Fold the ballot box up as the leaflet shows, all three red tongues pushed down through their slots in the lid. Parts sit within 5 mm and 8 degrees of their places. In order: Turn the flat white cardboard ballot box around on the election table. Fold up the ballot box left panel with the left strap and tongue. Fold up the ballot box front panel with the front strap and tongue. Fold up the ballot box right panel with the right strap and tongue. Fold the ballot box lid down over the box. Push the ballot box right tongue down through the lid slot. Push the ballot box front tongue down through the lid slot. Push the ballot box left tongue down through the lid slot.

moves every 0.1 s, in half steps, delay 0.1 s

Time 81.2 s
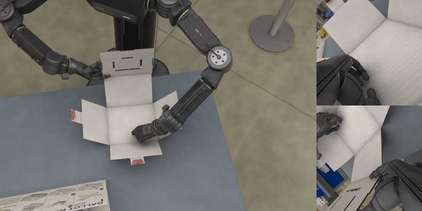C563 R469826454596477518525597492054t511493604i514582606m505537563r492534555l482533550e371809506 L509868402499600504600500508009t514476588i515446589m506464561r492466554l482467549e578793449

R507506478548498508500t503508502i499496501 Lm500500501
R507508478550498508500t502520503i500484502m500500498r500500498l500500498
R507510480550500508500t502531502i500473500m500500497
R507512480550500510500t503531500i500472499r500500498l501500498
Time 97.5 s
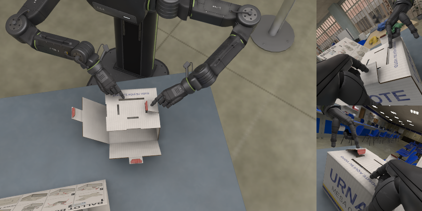C563 R483832436543590499545478413052t512495604i512582606m505537563r492533555l482533550e386810490 L526829422463593496580534550052t513504605i513416605m506463562r492466555l482467550e606788493

hold
Ri500495500 L498500502i499501500
Ri500495500
Ri500496499 L496502500502500498500
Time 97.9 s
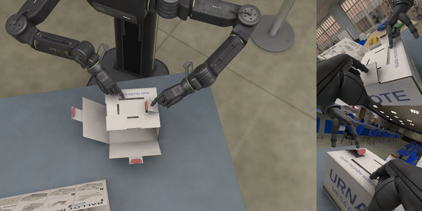C563 R483831436543590500545478413051t512495604i512581606m505537563r492533555l482533550e386810490 L526829423463593496580534550052t513504605i513416605m506463562r492466555l482467550e606788493

L496504500i500502501
L498504502500500496500
Ri499497499 L500504502
Ri499497500
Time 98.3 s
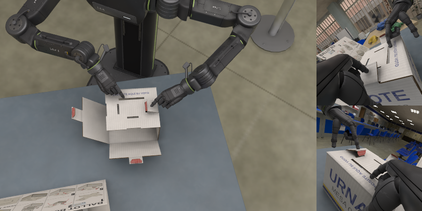C563 R483832436543590500545478413052t512495604i513582604m505537563r492533555l482533550e386810490 L526829422464593496580533550052t513504605i513416606m506463562r492466555l482467550e605788492

Ri499497501 L500502502500500498500i500502500
hold
Ri500496502
L498502502500500498500
